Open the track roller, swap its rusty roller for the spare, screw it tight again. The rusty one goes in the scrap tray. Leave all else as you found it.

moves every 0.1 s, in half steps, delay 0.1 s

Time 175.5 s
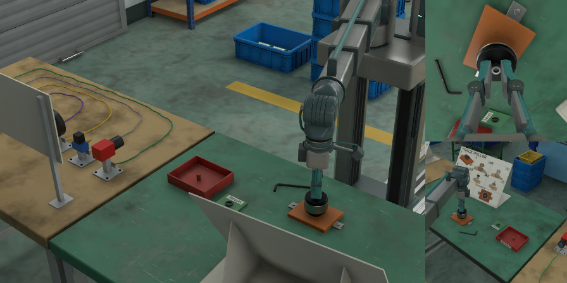C531 R554744584500600500460500408012e562688607

R502500500500654500500
R502500500500642500500
R502500500500624500510
R502500500500596500507
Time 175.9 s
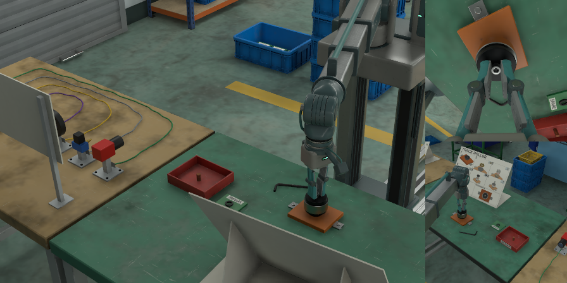C531 R554744584500600500405500470012e562688607

R502500500500562500500
R500500500500492500500
R500500500500422500500
R500500500500372500500
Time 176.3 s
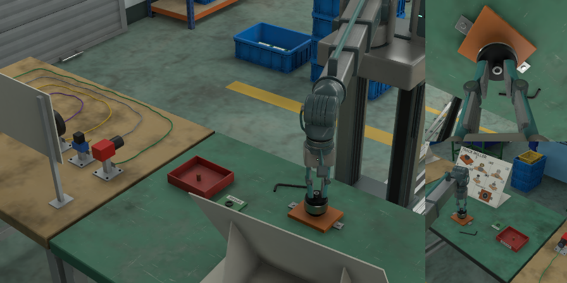C531 R554744584500600500400500494019e562688607

R500500500500352500500
R500500500500346500500
R500500500500344500500
R500500500500344500500
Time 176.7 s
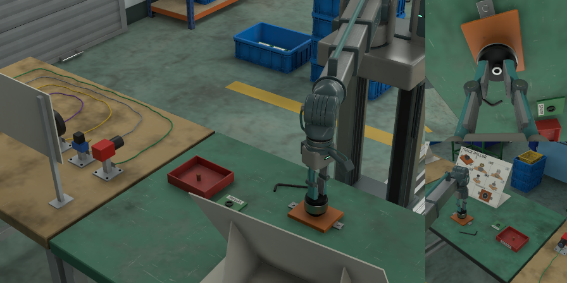C531 R554744584500600500437500423019e562688607

R500500500500344500500
R498500500500344500500
R500500500500344500500
R500500500500344500500
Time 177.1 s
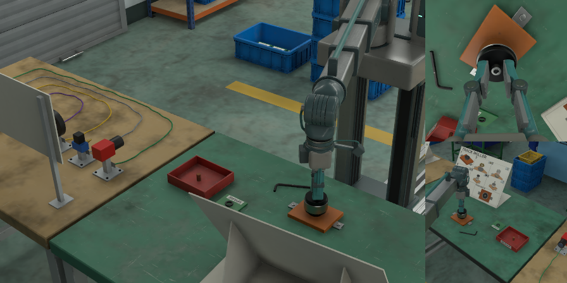C531 R554744584500600500521500402019e562688607

R500500500500344500500
R500500500500344500500
R500500500500344500500
R500500500500344500500
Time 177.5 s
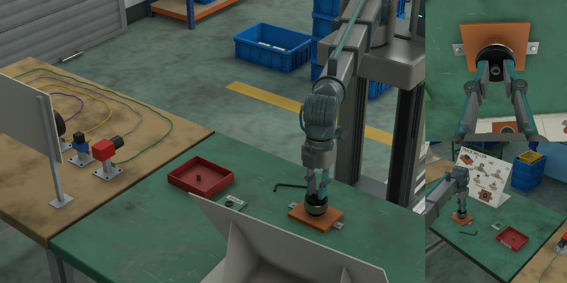C531 R554744584500600500589500455019e562688608

R500500500500344500500
R500500500500342500500
R500500500500342500500
R500500500500344500500
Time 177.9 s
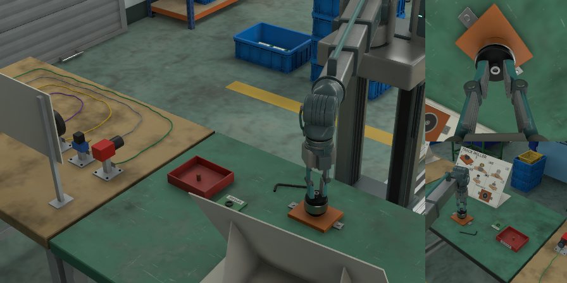C531 R554744584500600500591500542019e562688607

R500500500500344502500
R500500500500344502500
R500500500500344500500
R500500500500344500500
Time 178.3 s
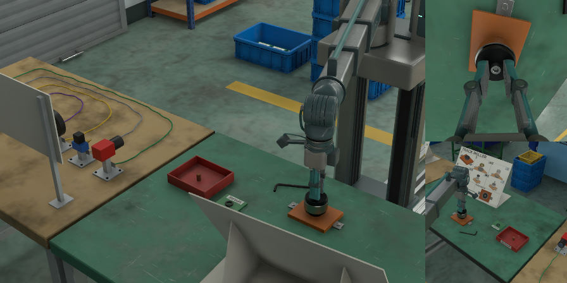C531 R554744584500600500524500597019e562688607

R500500500500344500500
R500500500500344500500
R500500500500352500487
R500500500500392500500
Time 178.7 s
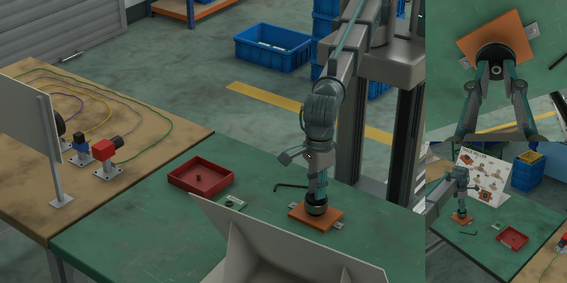C531 R554744584500600500439500579019e562688607

hold
R500500500500478500500
hold
hold
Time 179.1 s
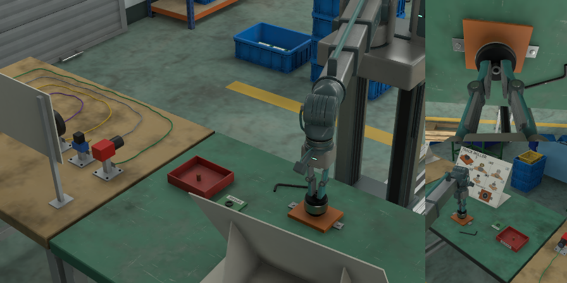C531 R554744584500600500415500553012e562688607

hold
hold
R500500498500550500500
R500500498500600500500
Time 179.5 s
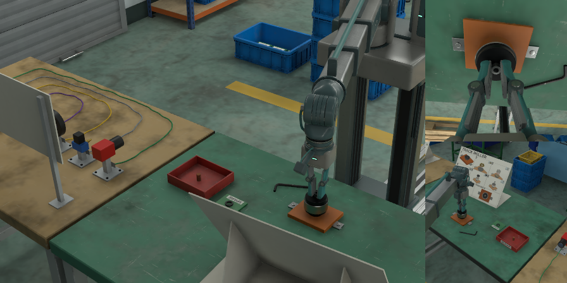C531 R554744584500600500418500557011e562688607

R500500498500638500500
R500500500500652500500
R500500500500656500500
R500500500500656500500
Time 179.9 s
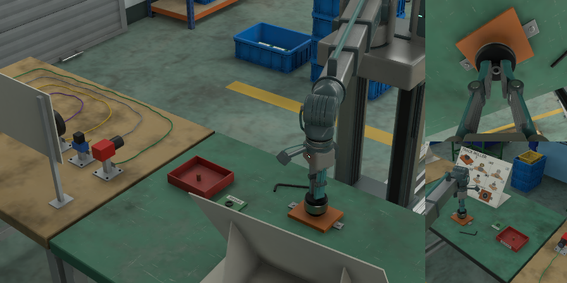C531 R554744584500600500486500599011e562688607

R500500500500656500500
R500500500500656500500
R500500500500656500500
R500500500500656500500
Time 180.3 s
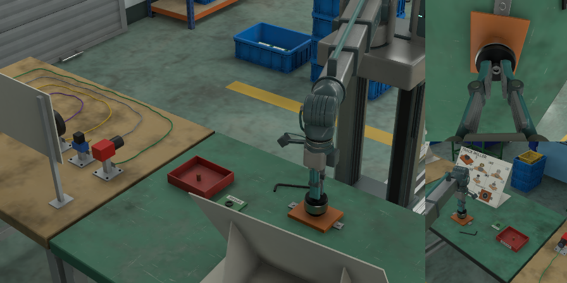C531 R554744584500600500576500565011e562688607

R502500500500656500500
R502500500500656500500
R502500500500656500500
R502500500500656500500
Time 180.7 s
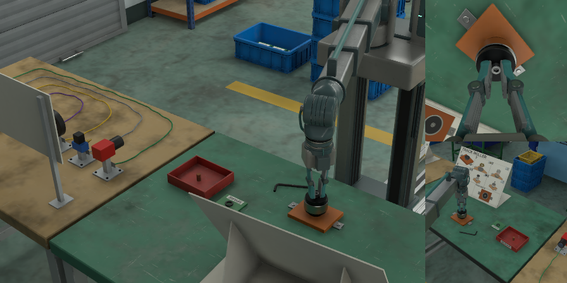C531 R554744584500600500600500493011e562688607

R502500502500656500500
R502500500500656500500
R502500500500656500500
R502500500500656500500
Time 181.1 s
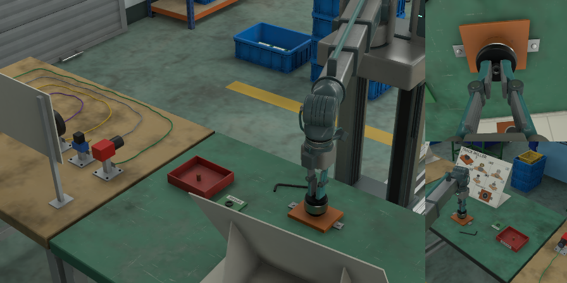C531 R554744584500600500547500412011e562688607

R502500500500656500500
R502500500500656500500
R502500500500656500500
R502500500500656500500
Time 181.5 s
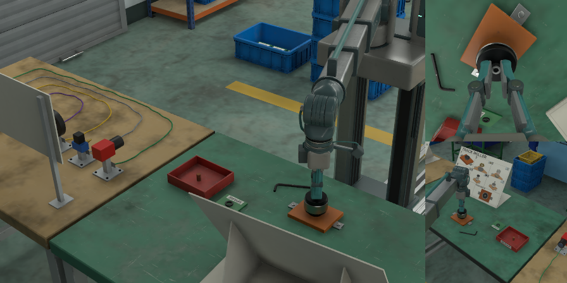C531 R554744584500600500471500404011e562688607

R502500500500656500500
R502500500500654500500
R502500498500642500500
R502500498500624500510
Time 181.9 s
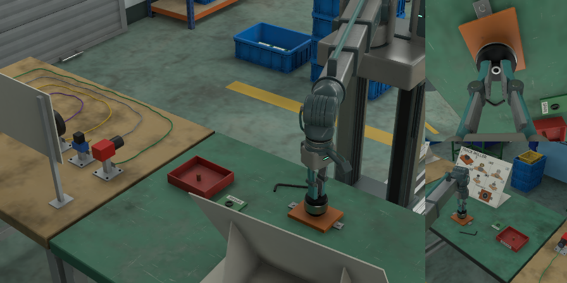C531 R554744584500600500408500461011e562689607

R502500498500598500508
R502500498498564500500
R502500498498496500500
R500500500500430500500
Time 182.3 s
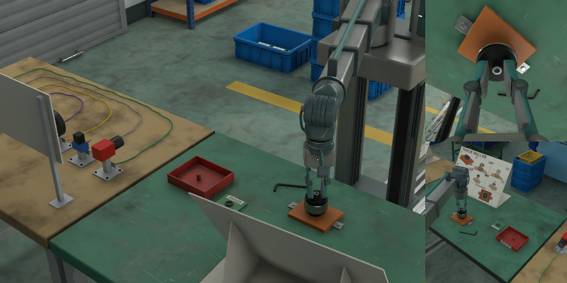C531 R554744584500600500400500495020e562689607

R500500502500382500500
R500500500500364500500
R500500500500358500500
R500500500500356500500
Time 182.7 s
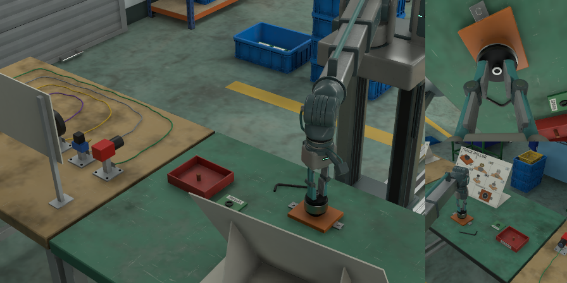C531 R554744584500600500431500428019e562689607

R500500500500356500500
R500500500500356500500
R500500500500356500500
R500500500500356500500
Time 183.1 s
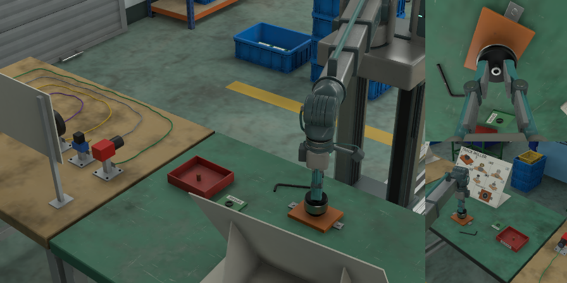C531 R554744584500600500496500400019e562689607

R500500500500356500500
R500500500500356500500
R500500500500356500500
R500500500500356500500
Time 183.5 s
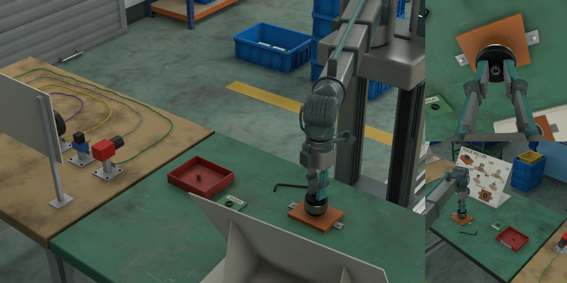C531 R554744584500600500571500429019e562689607

R500500500500356500500
R500500500500356500500
R500500500500356500500
R500500500500356500500
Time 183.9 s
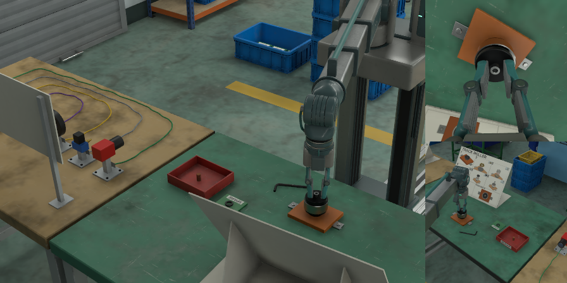C531 R554744584500600500600500504019e562689607

R500500500500356500500
R500500500500364500486
R500500500500402500500
hold
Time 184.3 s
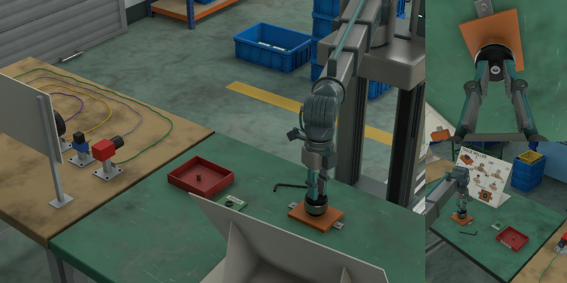C531 R554744584500600500569500572013e562689607

hold
hold
hold
hold
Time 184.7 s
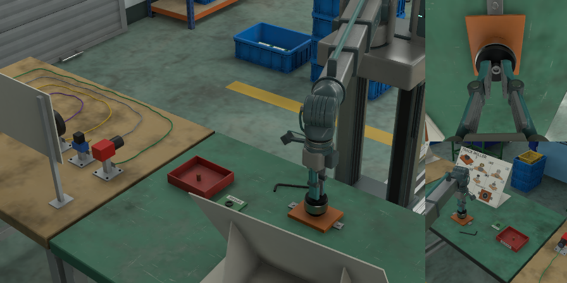C531 R554744584500600500563500577012e562689607

hold
R500500500500548500500
R500500500500598500500
R500500500500636500500
R500500502500648500500
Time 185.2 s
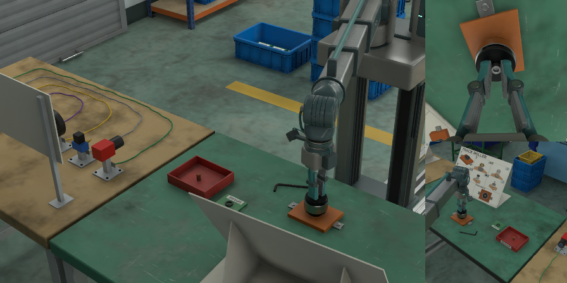C531 R554744584500600500589500545012e562689607

R502500502500652500500
R502500502500654500500
R502500502500654500500
R502500502500654500500
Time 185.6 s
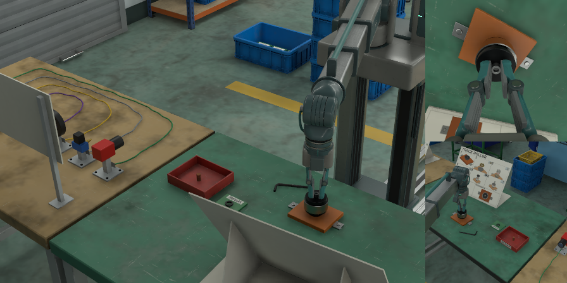C531 R554744584500600500592500460012e562689607

R502500502500654500500
R502500500500654500500
R502500500500654500500
R502500500500654500500
